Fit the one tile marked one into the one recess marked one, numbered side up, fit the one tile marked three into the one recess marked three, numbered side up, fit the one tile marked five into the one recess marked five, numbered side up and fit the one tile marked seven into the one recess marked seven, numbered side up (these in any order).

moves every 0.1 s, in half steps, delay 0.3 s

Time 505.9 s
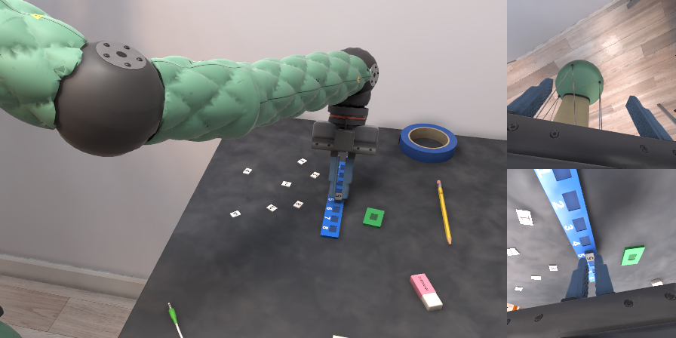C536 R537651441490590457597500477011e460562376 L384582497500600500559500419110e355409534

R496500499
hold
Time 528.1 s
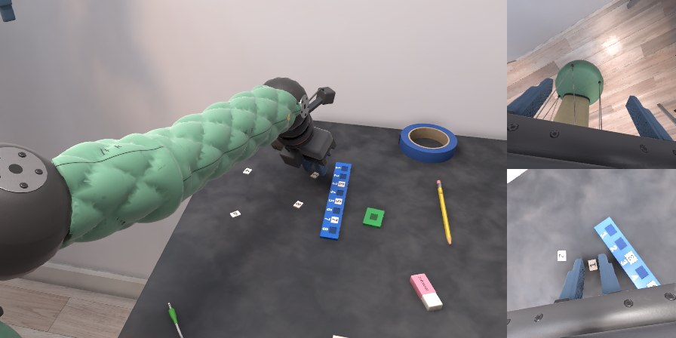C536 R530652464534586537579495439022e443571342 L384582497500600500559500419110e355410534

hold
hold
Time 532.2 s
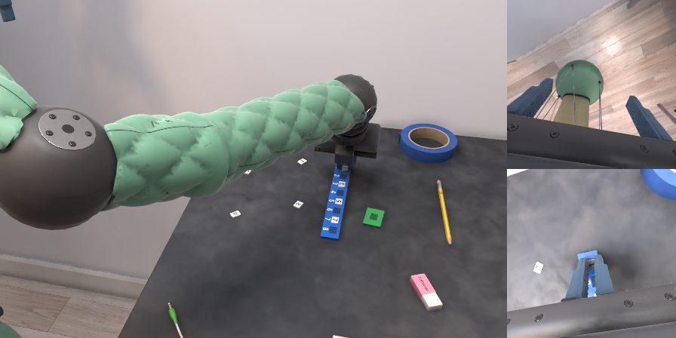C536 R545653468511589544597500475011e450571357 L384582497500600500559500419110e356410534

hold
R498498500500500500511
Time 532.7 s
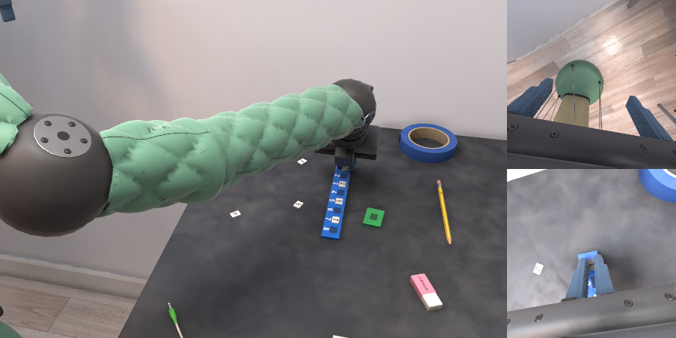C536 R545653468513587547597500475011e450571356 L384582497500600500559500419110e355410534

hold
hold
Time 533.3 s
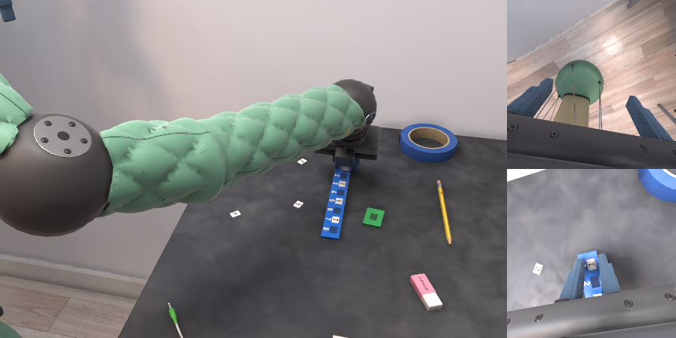C536 R545653468512587548597500475022e450571356 L384582497500600500559500419110e355410534

R473434497500500500540
R465428496500500500540
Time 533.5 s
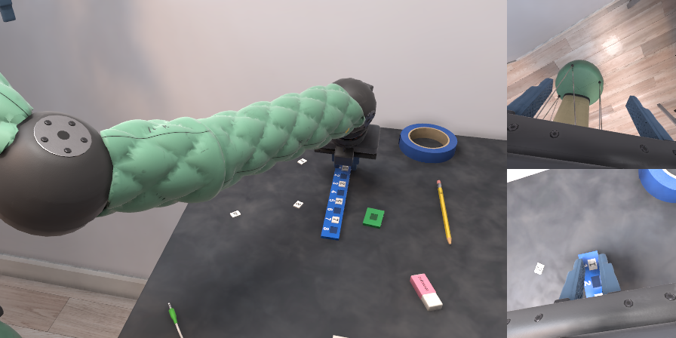C536 R544652468512587548597500475022e450570356 L384582497500600500559500419110e355410534

R463440499500500500540
R467454498
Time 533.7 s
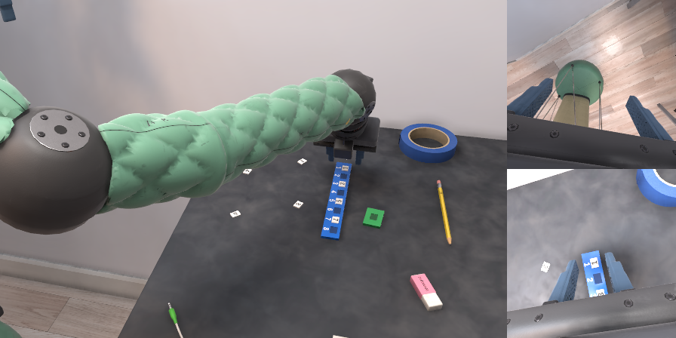C536 R543647468512587547597500475052e450568353 L384582497500600500559500419110e355410534

R478476500
hold
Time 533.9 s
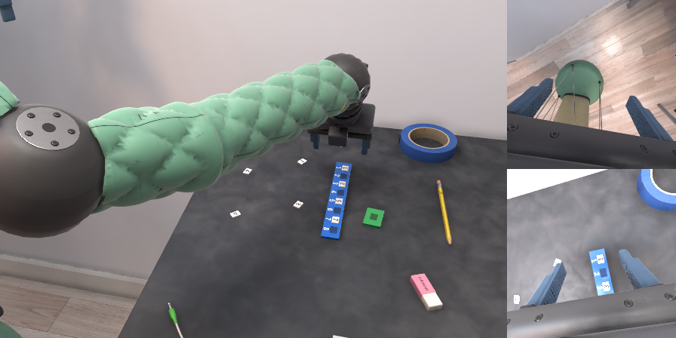C536 R540640467513587547597500475091e450565349 L384582497500600500559500419110e355410534

hold
hold
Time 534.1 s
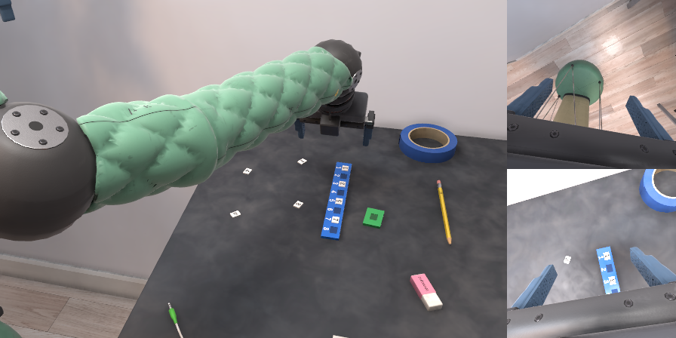C536 R537635467513587547597500475110e449563346 L384582497500600500559500419110e355410534

hold
hold
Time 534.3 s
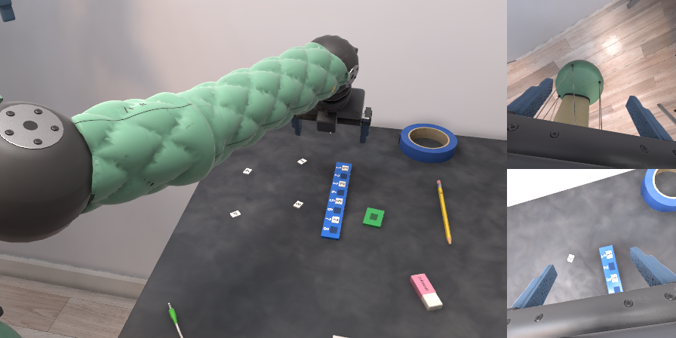C536 R536634467512587547597500475110e449562345 L384582497500600500559500419110e355410534

hold
hold
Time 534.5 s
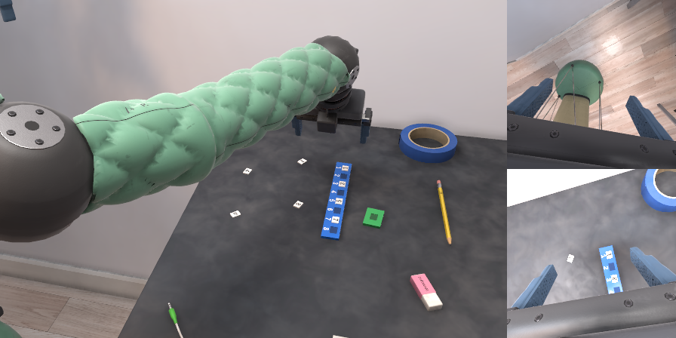C536 R536634467512587547597500475110e449562345 L384582497500600500559500419110e355410534

hold
hold
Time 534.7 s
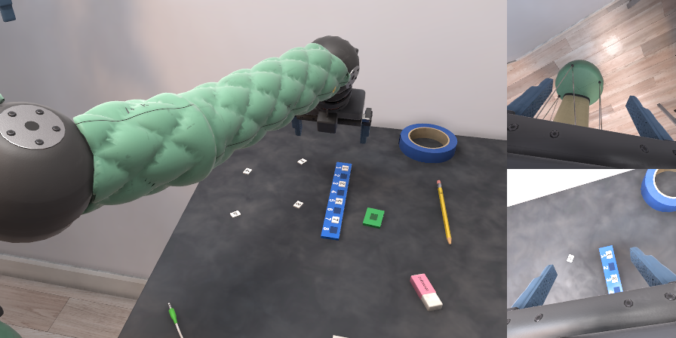C536 R536634467512587547597500475110e449562345 L384582497500600500559500419110e355410534

hold
hold
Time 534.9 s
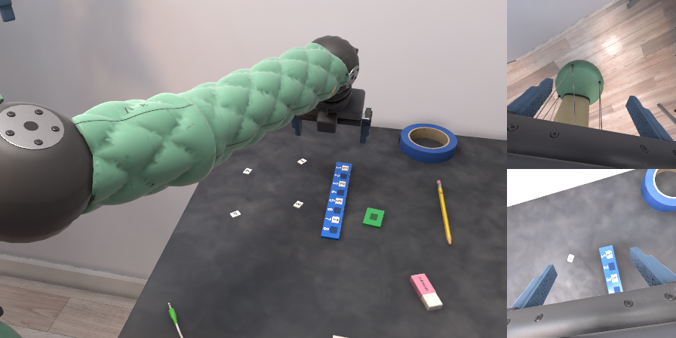C536 R536634467512587547597500475110e449562345 L384582497500600500559500419110e355410534

hold
hold
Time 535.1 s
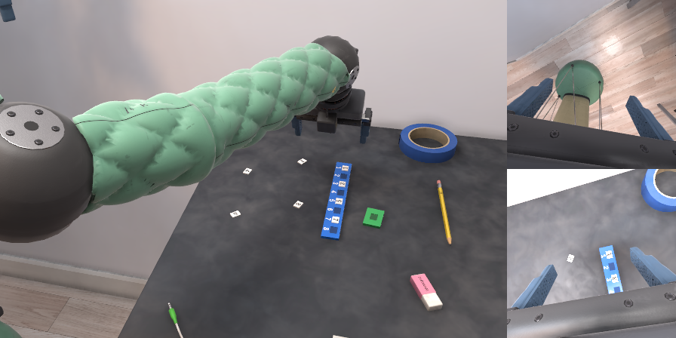C536 R536634467512587547597500475110e449562345 L384582497500600500559500419110e355410534

hold
hold
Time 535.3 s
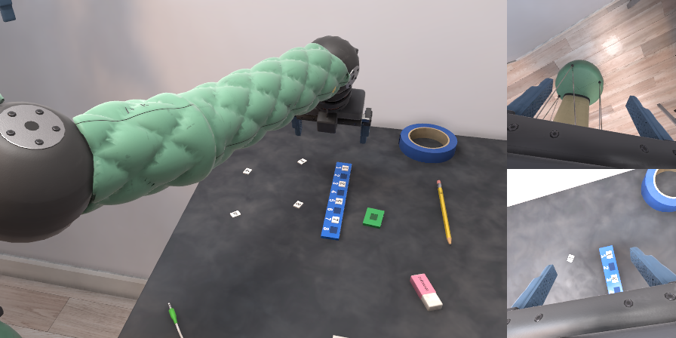C536 R536634467512587547597500475110e449562345 L384582497500600500559500419110e355410534

hold
hold
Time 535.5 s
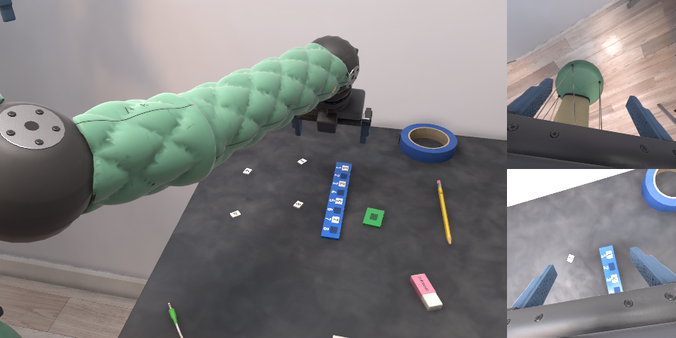C536 R536634467512587547597500475110e449562345 L384582497500600500559500419110e355410534

done
